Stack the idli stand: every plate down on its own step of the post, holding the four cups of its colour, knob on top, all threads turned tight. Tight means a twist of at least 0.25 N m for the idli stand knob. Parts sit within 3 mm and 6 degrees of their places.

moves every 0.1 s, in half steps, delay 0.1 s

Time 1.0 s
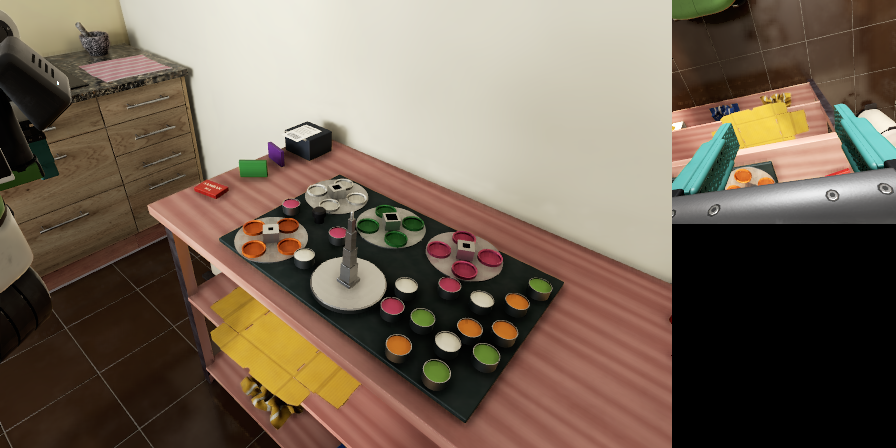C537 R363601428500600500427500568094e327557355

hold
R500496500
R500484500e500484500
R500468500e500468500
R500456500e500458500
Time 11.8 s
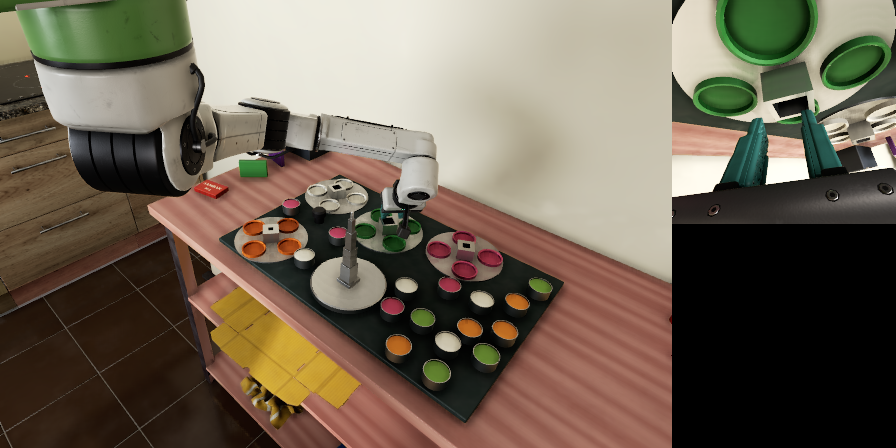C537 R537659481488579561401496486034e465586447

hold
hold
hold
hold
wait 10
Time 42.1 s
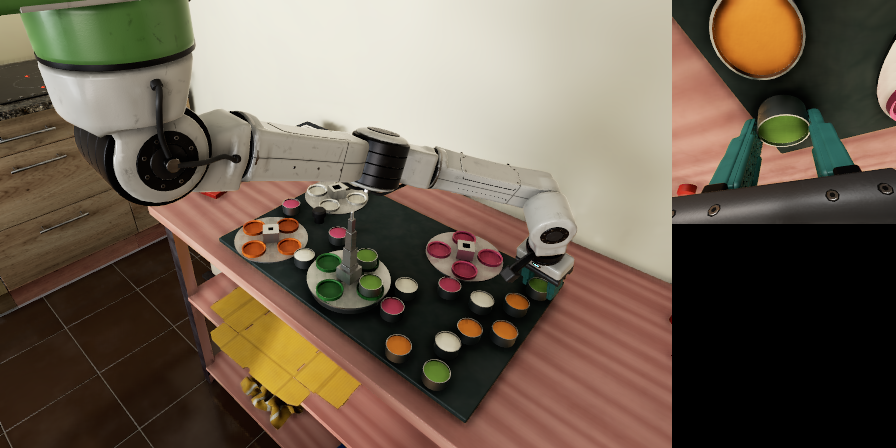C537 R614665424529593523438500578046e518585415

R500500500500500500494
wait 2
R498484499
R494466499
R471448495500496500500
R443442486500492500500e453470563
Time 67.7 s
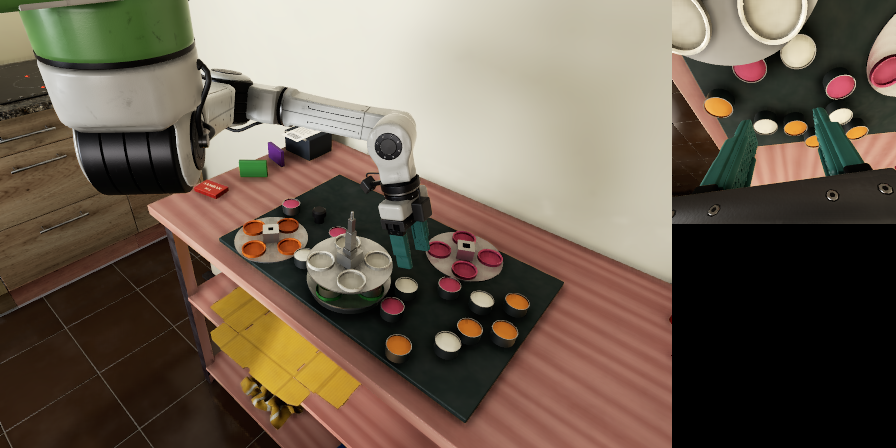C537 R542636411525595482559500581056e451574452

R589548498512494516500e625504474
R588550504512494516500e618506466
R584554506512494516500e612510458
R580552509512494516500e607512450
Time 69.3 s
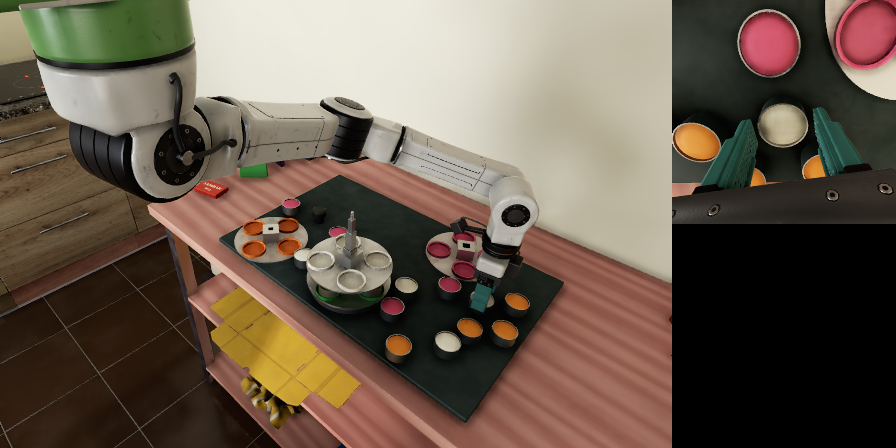C537 R579663412500600500552500586056e502580432

R501508498
hold
R498500499
hold
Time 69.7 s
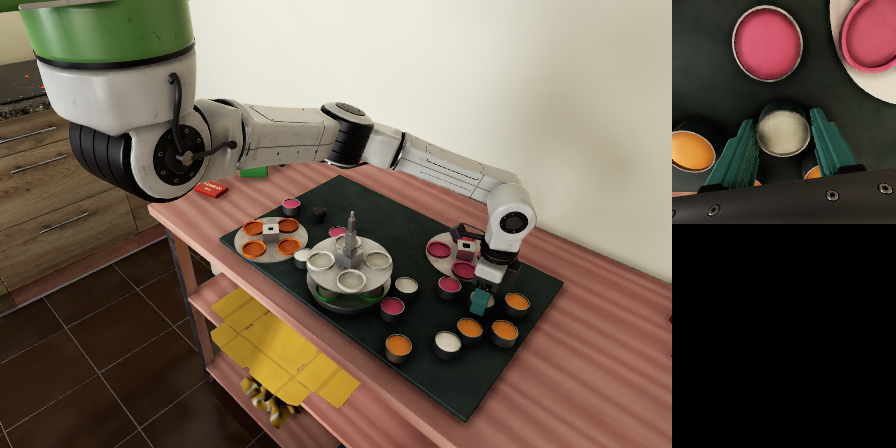C537 R579666412500600500552500586051e503582431

hold
R500500500500500500494
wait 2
R500484500
R495464502
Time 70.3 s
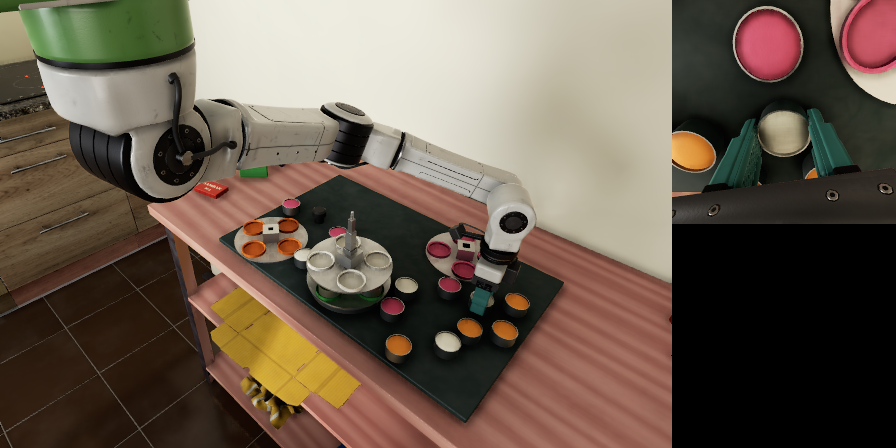C537 R579666412500600500552500586046e503582431

R475444507
R449434513e451460546
R424436521e430460555
R407448526e417466554
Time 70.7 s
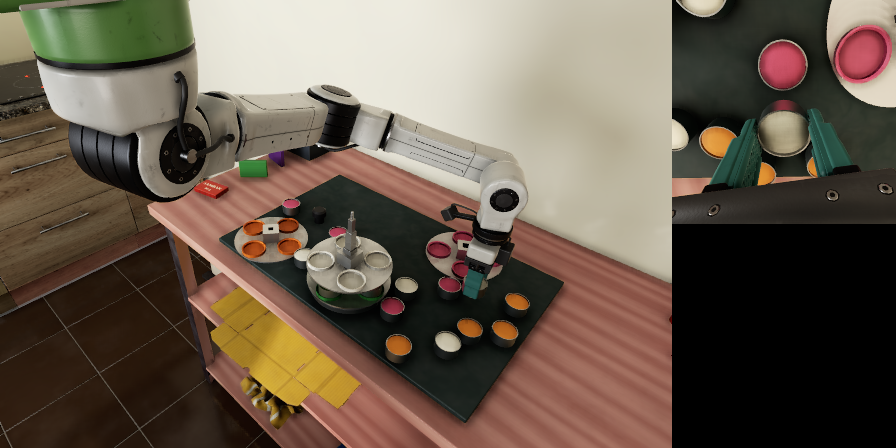C537 R571654414501600501552499586046e497576437

R397458527e408472549
R393464527e402474543
R392468528e399474537
R393474527e395474530
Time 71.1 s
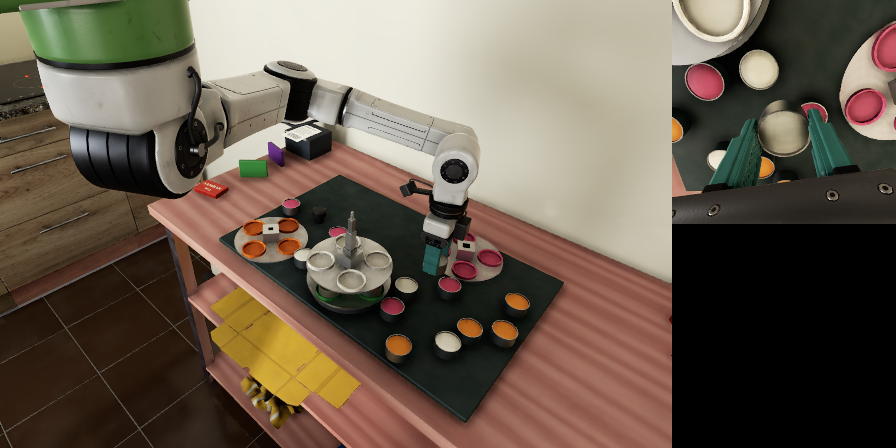C537 R550645420501600501552499586046e477569448

R393480527
R399488523
R424502517
R454510508
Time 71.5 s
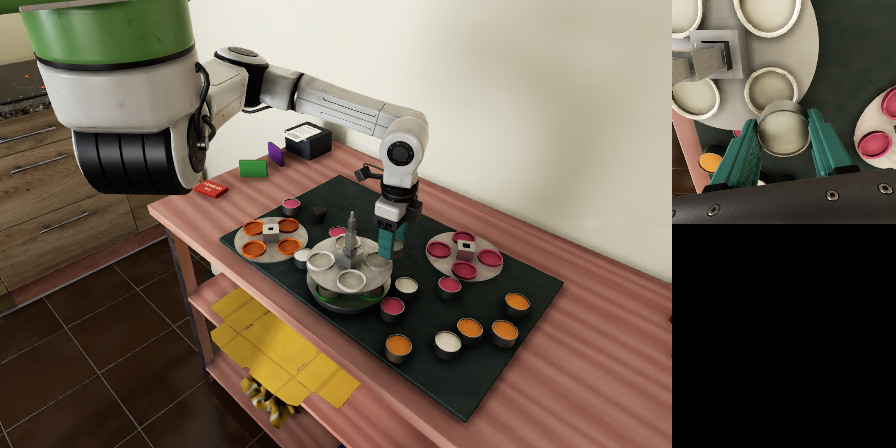C537 R528641425501600501552499586046e455565453

R480510503
hold
hold
hold
R500508500
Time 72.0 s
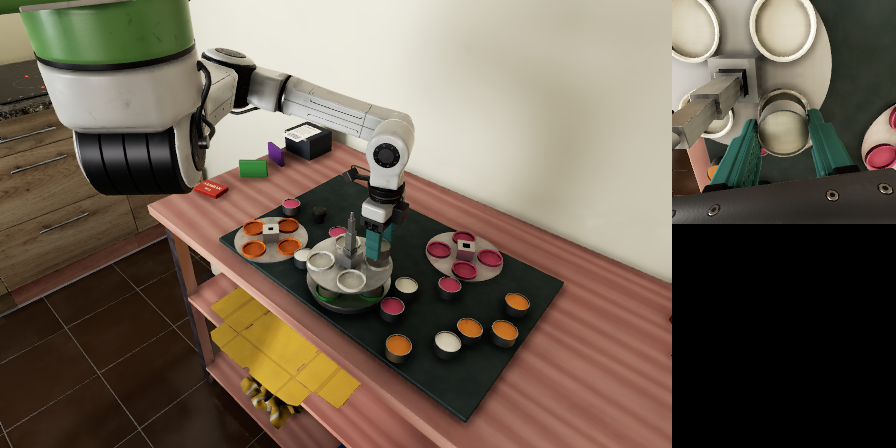C537 R524643426500600500552500586046e449566453

R500518500
R500522500
R500520500
R500514500
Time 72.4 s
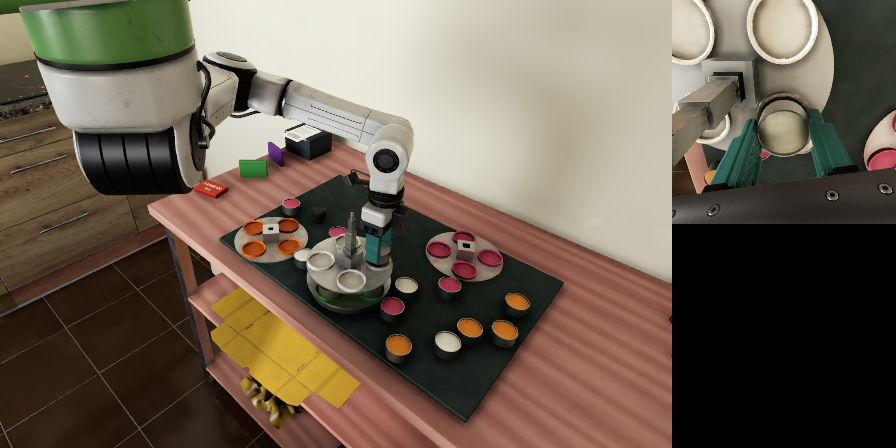C537 R524646426500600501552500586046e449568453

R500508500500500500510
hold
hold
hold
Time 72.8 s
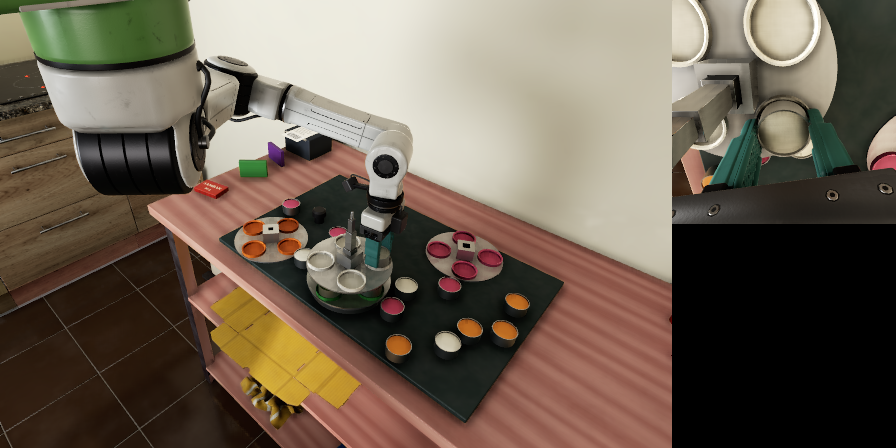C537 R524648426500600500552500586046e449569453

hold
hold
hold
hold
R501484498e501484503
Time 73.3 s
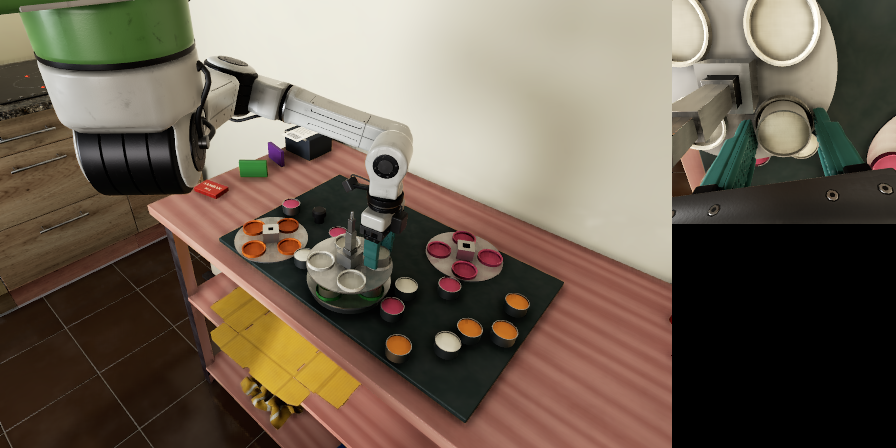C537 R524648426500600500552500586056e449569453

R504468498
R523464492
R546474484
R567496478
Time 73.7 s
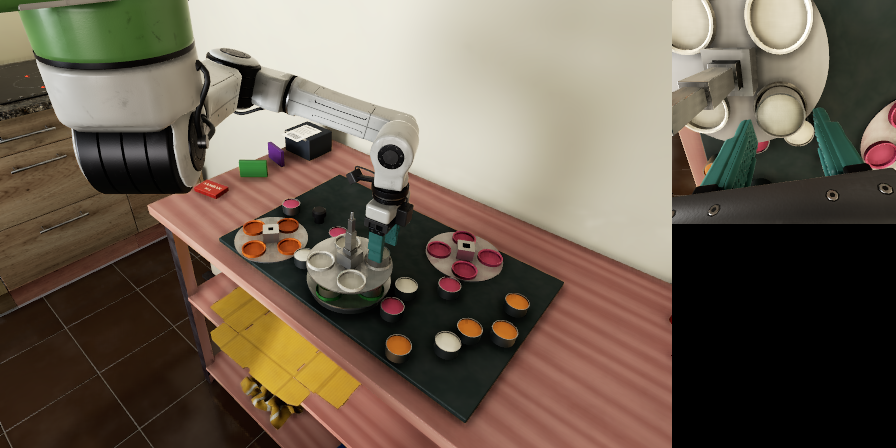C537 R528643425500600500552500586056e451566453

R573522477
R557554481e563532485
R532574488e537538487
R509566496
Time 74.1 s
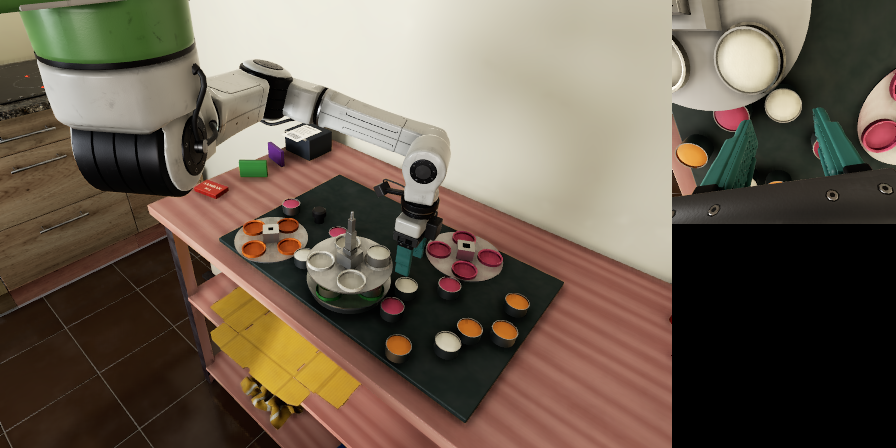C537 R541650421499600500552500586056e466570451

R496544500
R493520501
R497508501
hold
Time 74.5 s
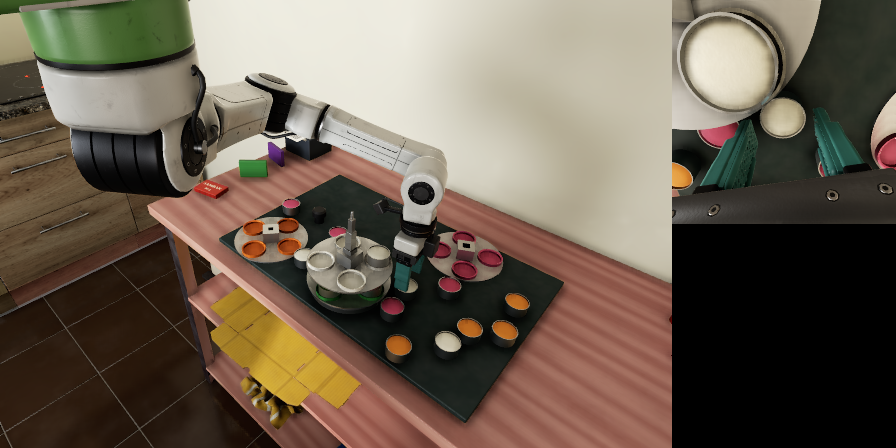C537 R541658420500600500552500586056e467576450

hold
R498512499
R498526499
R499532497
